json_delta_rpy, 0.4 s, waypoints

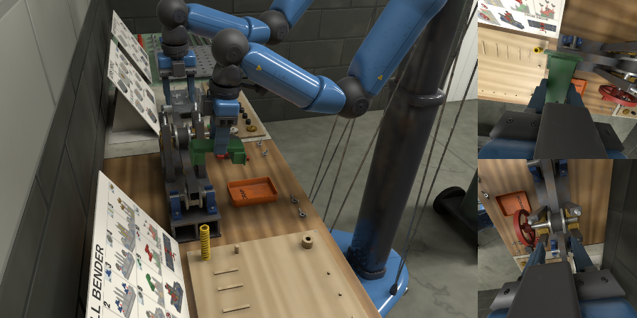R 613 -16 309, 0 0 -100, 100 1 0, 53. L 553 212 292, 12 -1 -99, 0 -100 1, 40. Base. Camera 692 954 758, -21 -80 -56, -97 24 1

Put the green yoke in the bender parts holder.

{"right": {"position": {"x": 1.2, "y": 15.7, "z": -0.3}, "rotation": {"roll": 0.4, "pitch": -0.5, "yaw": 0.0}}, "left": {"position": {"x": -68.3, "y": 109.1, "z": -57.5}, "rotation": {"roll": 0.6, "pitch": 6.6, "yaw": 0.3}, "grip": 0.32}, "base": {"forward": -0.1, "left": 0.1, "turn_left": 0.0}}
